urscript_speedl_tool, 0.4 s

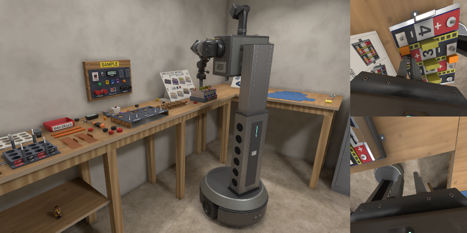R 516 288 2124, 0 100 0, 64 0 77, 27. L 256 346 2091, 0 100 0, 34 0 -94, 9. Base. Camera 1321, 0 30 95, 100 0 0

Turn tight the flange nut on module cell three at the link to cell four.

speedl(in_tool([0.000, 0.000, 0.000, 0.00, 0.00, 0.00]), a=5) # right
rq_move(193) # right
speedl(in_tool([0.000, 0.000, 0.000, 0.00, 0.00, 0.01]), a=5) # left
rq_move(199) # left
set_base([0.000, 0.000, 0.000])
